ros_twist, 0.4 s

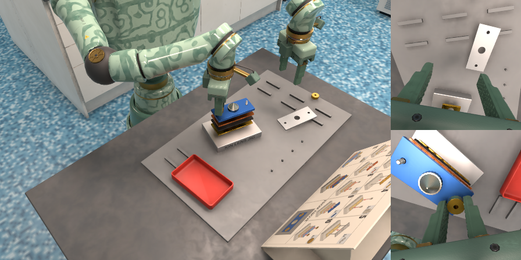R 506 -27 1017, -1 0 -100, 70 -72 -1, 23. L 520 220 1035, 1 1 -100, 99 -16 1, 64. Base. Camera 1038 -434 1668, -57 35 -74, 54 84 -2

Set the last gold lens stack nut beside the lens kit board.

right_twist: {linear: {x: 0.002, y: 0.000, z: 0.008}, angular: {x: 0.00, y: 0.00, z: 1.15}}
right_gripper: {position: 0.020}
left_twist: {linear: {x: 0.000, y: 0.000, z: 0.000}, angular: {x: 0.00, y: 0.00, z: 0.00}}
left_gripper: {position: 0.064}
cmd_vel: {linear: {x: 0.000, y: 0.000}, angular: {z: 0.000}}
